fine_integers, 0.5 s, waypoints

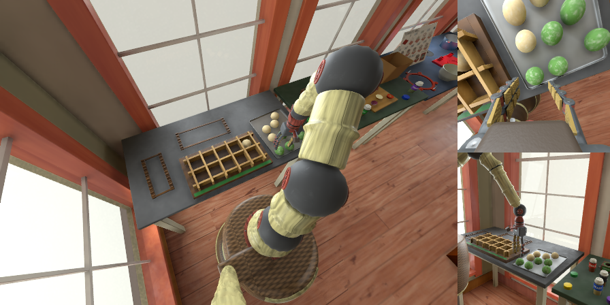R 403 -336 898, 0 0 -100, -30 -96 -1, 69. Base. Camera 38 161 1727, 46 -20 -87, -39 -92 0
40319,-33606,89786,-31010,4691,-55,6866,0,0,0

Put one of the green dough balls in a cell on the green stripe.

40209,-33958,84723,-31016,4688,-52,6867,-1,-4,0
